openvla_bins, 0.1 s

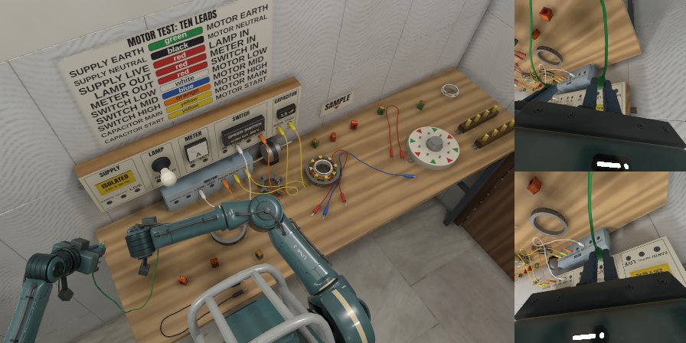R -284 164 1158, -6 -2 100, -99 11 -5, 12. L -436 215 1110, 18 0 98, -95 -27 17, 12. Base. Camera 1288, -1 -56 -83

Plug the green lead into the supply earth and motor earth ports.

133 120 125 128 124 123 0 131 121 125 128 120 116 0 128 128 128
